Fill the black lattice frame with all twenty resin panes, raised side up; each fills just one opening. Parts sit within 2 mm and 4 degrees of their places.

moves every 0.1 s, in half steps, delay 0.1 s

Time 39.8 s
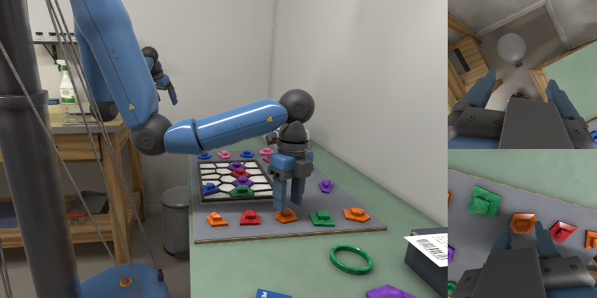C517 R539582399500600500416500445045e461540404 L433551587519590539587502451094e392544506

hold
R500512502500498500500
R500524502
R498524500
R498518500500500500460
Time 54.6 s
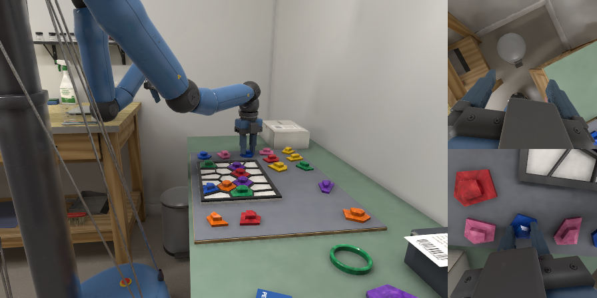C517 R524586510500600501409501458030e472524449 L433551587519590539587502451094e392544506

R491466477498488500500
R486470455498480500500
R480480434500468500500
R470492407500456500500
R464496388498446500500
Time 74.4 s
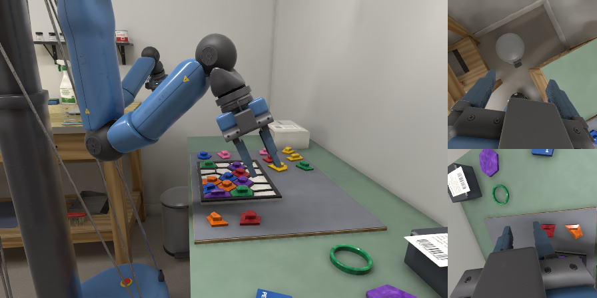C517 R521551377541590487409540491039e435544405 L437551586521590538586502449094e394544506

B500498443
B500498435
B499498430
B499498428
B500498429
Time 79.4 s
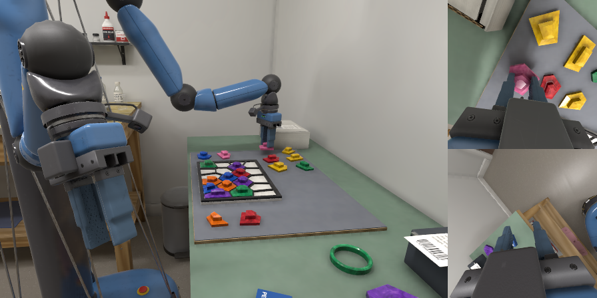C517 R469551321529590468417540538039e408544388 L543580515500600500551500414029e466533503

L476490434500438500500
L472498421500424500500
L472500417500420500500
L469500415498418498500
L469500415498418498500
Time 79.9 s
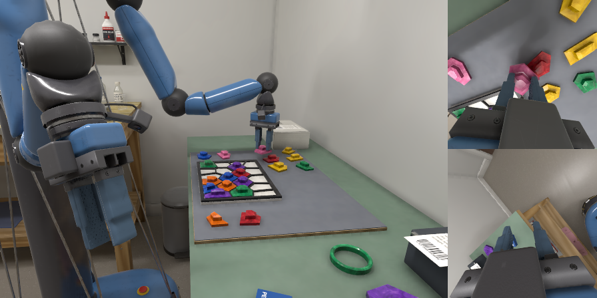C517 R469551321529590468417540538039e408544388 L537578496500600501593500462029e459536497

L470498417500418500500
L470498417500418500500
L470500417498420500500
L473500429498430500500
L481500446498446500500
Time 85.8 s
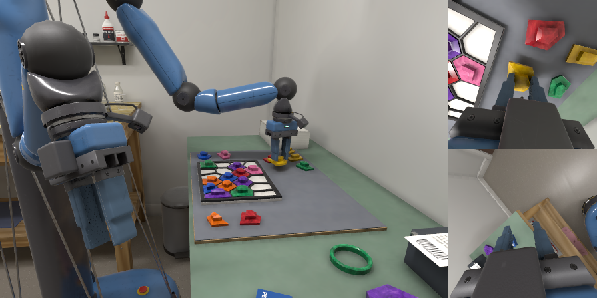C517 R469551321529590468417540538039e408544388 L548580477500600500595500533029e470530489

L481490476500584500500
L481498476500584500500
L481500476500584502500
L481498476500584502500
L481500476500584500500
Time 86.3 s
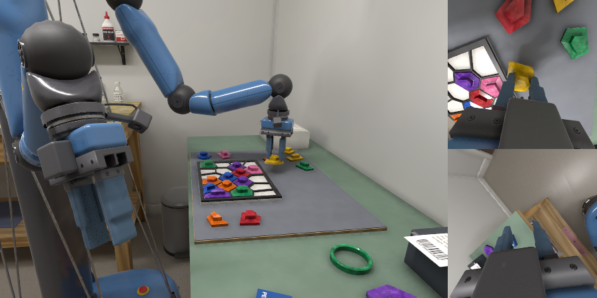C517 R469551321529590468417540538039e408544388 L544578471500600500593500463029e466532487

L481500476500584500500
L481498476500584500500
L481500478500584500500
L481500476500584502500
L481500476500584502500
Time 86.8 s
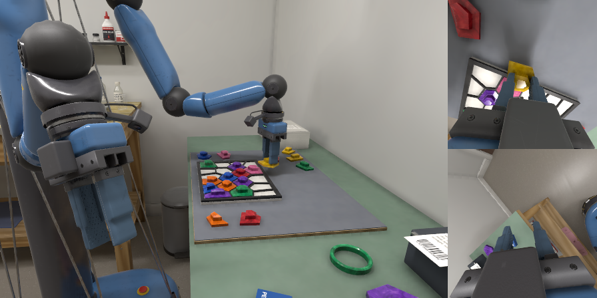C517 R469551321529590468417540538039e408544388 L538578464500600500530500405029e462534485

L481498476500584500500
L481498476500584500500
L481500476500584500500
L481500476500584500500
L481500476500584500500
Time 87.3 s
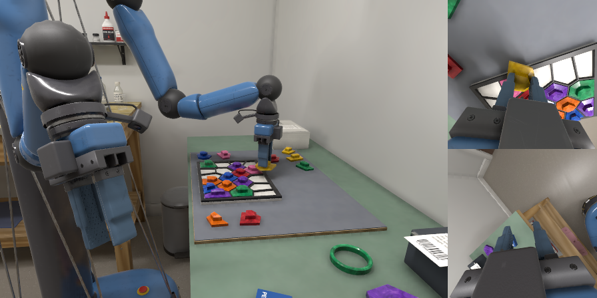C517 R469551321529590468417540538039e408544388 L533578457500600500452500412029e459535483

L483500478500584500500
L481500476500586502500
L481500478500582502500
L486504482500566500500
L490508487500546500500
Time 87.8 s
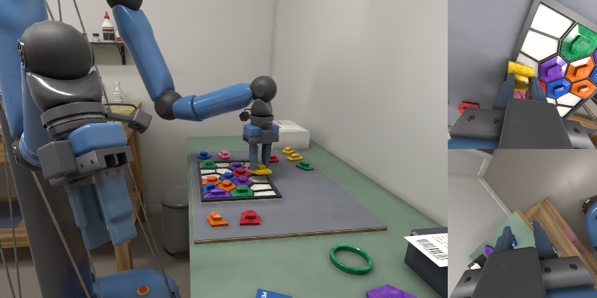C517 R469551321529590468417540538039e408544388 L528578451500600500404500471029e456536482

L493516493500524500500
L498522498498508500500
L500514500
L500504500500500500500
hold
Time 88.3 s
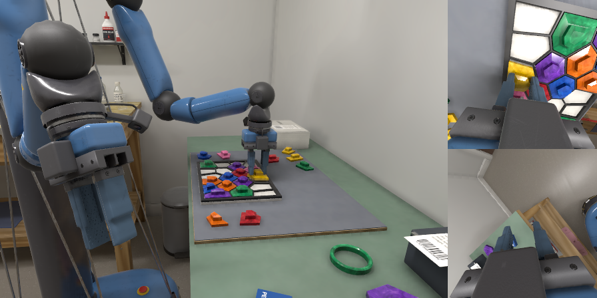C517 R469551321529590468417540538039e408544388 L527582450500600500401500487029e455537482

L500498500
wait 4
L500498500
hold
hold
hold
L500502502
L500506502
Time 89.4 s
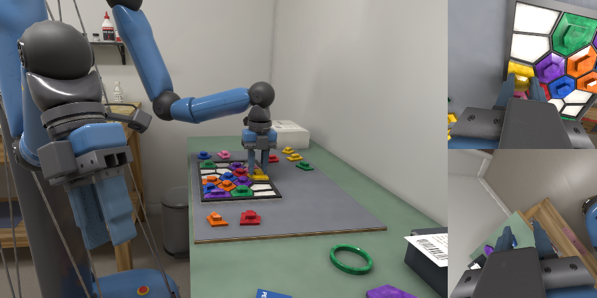C517 R469551321529590468417540538039e408544388 L527582450500600500401500487029e455537482

L498508500
L498508500
L500508500
L500508500500500500510
hold
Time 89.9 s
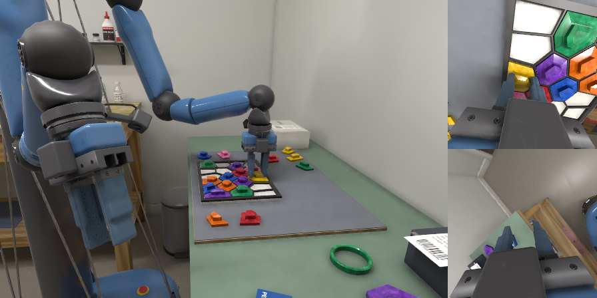C517 R469551321529590468417540538039e408544388 L527584450500600500401500487029e455537482

hold
hold
hold
hold
L500486500
L500472502500500500511
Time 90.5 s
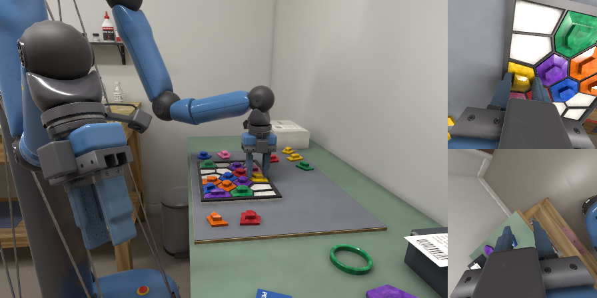C517 R469551321529590468417540538039e408544388 L527585450500600500401500487039e454537482

L503472512500498500500
L509482523500496500500
L520492544500492500500
L529496569500488500500
L540500596500482500500
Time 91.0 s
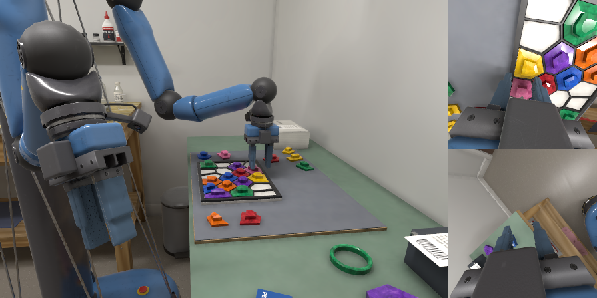C517 R469551321529590468417540538039e408544388 L530580457500600500402500483039e456537483

L546500613500480500500
L549500621500478500500
L549500621502478500500
L541498602502482500500
L532500579502486500500
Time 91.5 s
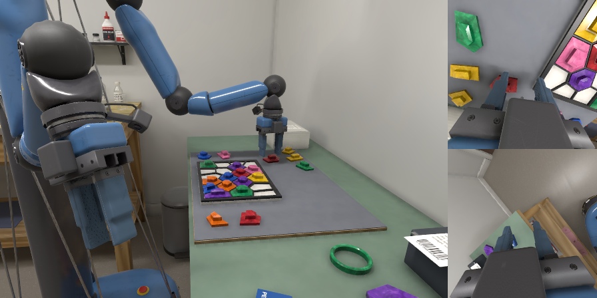C517 R469551321529590468417540538039e408544388 L543580488500600500407500464050e463534493

L523508554502490498500
L514512531
L504508514500498500500
L500502504
hold
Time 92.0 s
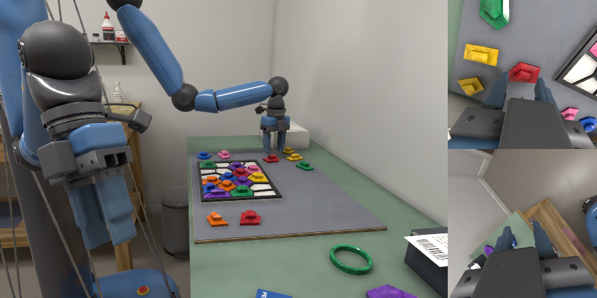C517 R469551321529590468417540538039e408544388 L547581499500600500409500458050e468532497

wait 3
L498500500
hold
hold
L500500498
hold
L500500500
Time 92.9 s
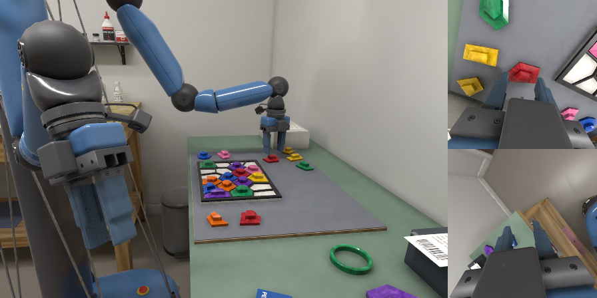C517 R469551321529590468417540538039e408544388 L547582498500600500409500458050e467532497

L500506500
L500518500
L498524500
L498522500
L500514500500500500460
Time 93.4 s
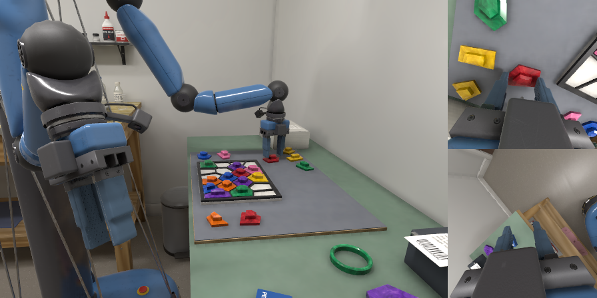C517 R469551321529590468417540538039e408544388 L547586498500600500409500458050e467532497

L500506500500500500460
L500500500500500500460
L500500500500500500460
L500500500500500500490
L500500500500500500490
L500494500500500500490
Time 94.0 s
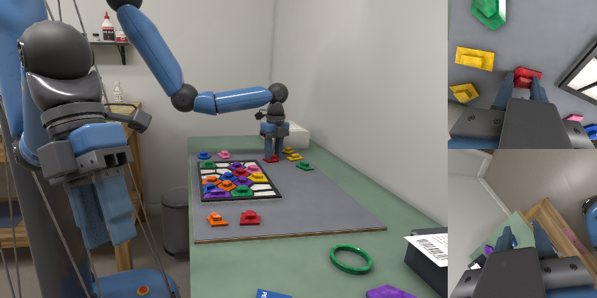C517 R469551321529590468417540538039e408544388 L547587498500600500409500458033e467532497

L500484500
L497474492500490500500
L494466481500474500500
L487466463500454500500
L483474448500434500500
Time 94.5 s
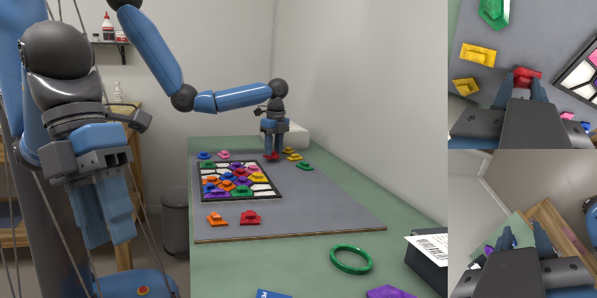C517 R469551321529590468417540538039e408544388 L546582496500600500413500450033e467532496

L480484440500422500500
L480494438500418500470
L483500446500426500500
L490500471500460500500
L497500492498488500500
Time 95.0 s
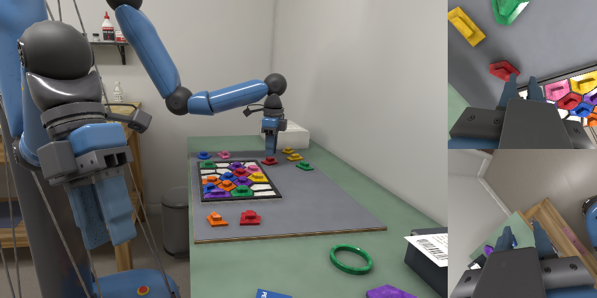C517 R469551321529590468417540538039e408544388 L541578481500600501465501406023e463534491

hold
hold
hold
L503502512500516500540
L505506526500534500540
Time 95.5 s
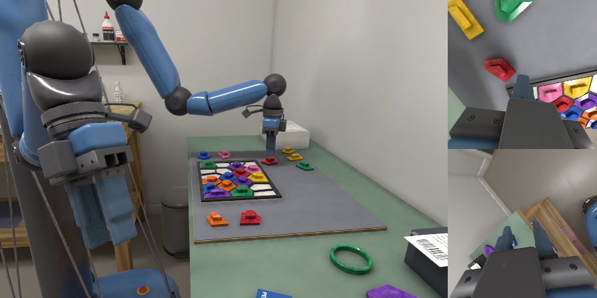C517 R469551321529590468417540538039e408544388 L541578480500600500470500405000e463534491

L509510541500554500540
L512514551500566500540
L512512547500560500538
L508508533500544500500
L504504516500524500500
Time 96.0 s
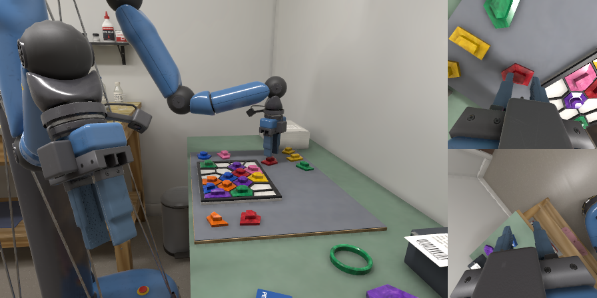C517 R469551321529590468417540538039e408544388 L544581491500600500429500429041e465534494

L500500504
hold
hold
L498512500502500498500
L498524500
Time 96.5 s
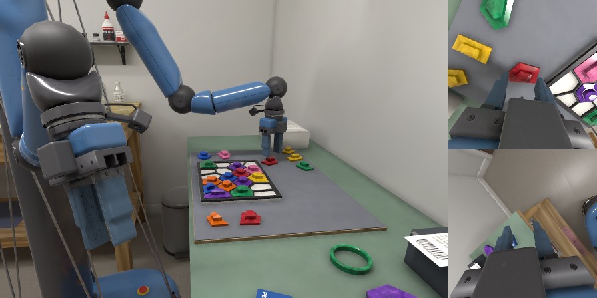C517 R469551321529590468417540538039e408544388 L544582493500600500422500437050e465533495

L498526500
L500520500500498500460
L500510500500498500460
L500502500500500500460
hold
